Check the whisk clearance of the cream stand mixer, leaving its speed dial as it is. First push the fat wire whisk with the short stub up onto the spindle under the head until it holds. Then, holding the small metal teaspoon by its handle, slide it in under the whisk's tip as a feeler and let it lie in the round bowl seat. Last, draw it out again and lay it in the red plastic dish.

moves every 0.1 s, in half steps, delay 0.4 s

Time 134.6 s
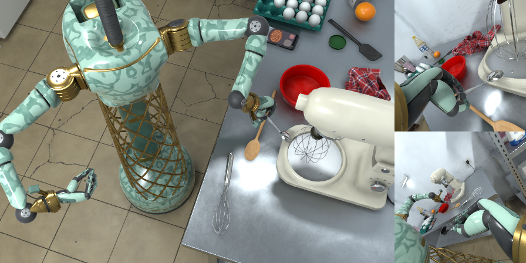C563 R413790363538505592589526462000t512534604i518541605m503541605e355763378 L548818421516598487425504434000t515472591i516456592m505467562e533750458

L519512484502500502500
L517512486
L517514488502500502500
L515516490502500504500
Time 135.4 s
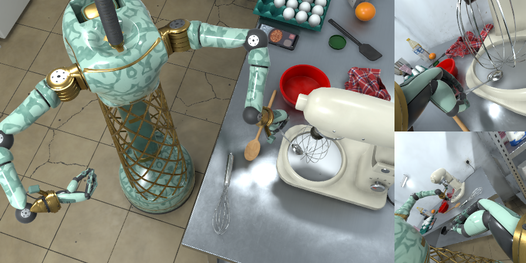C563 R413790363538505592589526462000t512534603i518541605m503541605e355763378 L557824413513599491425504434000t515472591i516456592m505467562e531752448

Ri500499499 L508514497504500504500
L506512497504500502500
L504508500
Rt501503499 L502506500502500502500
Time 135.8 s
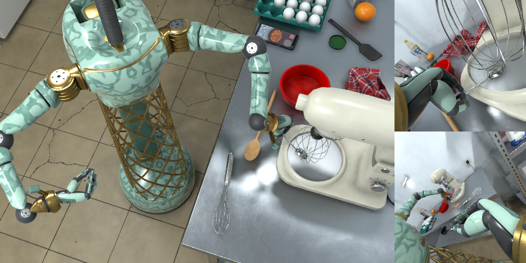C563 R413790363538505592589526462000t512535604i518541605m503541605e355763378 L560827410509599494424503435000t515472591i516456592m505467562e530755444

Ri500501500 L502504502
hold
hold
hold
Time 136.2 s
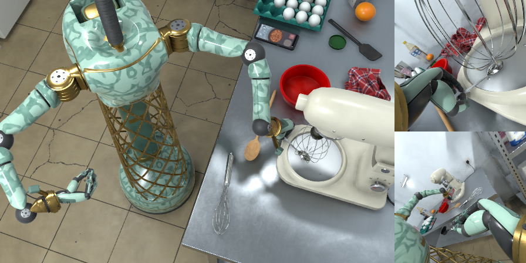C563 R413790363538505592589526462000t511534604i518540605m503541605e355763378 L561830409508600497424504435000t515472591i516456592m505467562e530757441

L498502502
hold
L500502504
L500502504
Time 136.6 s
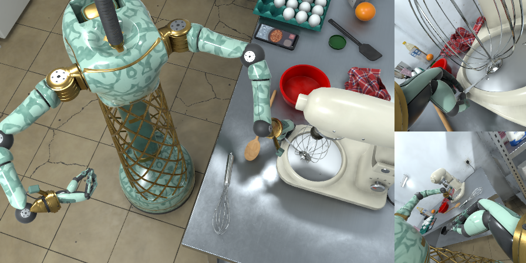C563 R413790363538505592589526462000t511534604i518540605m503541605e355763378 L561830409507600498424504435000t515472591i516456592m505467562e529757441

hold
hold
Lt499505502i500501500m500501502
Rt500503499 Lt496506504i500501500
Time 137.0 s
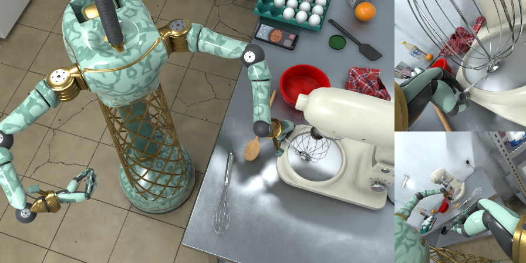C563 R413790363538505592589526462000t511534604i518540605m503541605e355763378 L561831409507600498424504435000t515472590i516456592m505467562e529757441

Li500499500m500501502
Lt497506504i500499500m500501502
Lt498505504m500501502
Lt498504503m500501502
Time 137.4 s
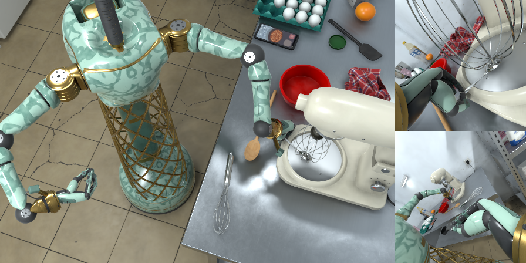C563 R413790363538505592589526462000t511534604i518540605m503541605e355763378 L561831409507600498424504435000t514473591i516457592m505467563e529757441

Lt498504503m500501502
Lt498504503m500501502
Ri501502500 Lt498504503m500501502
Lt498505502m500500502
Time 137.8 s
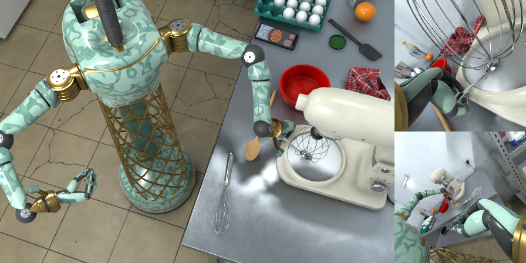C563 R413790363538505592589526462000t511534604i518540605m503541605e355763378 L561831409507600498424504435007t510481597i516456592m505469566e529757441

Lt498505502m500500502
Lt498505502m500500502
Lm500501502
Rt501503499 L500498504m500501502
L501498506t499502501m500501502
L503494506m500500502
Ri500501500 L503488506m500500502
L499482506t499501500m500500502
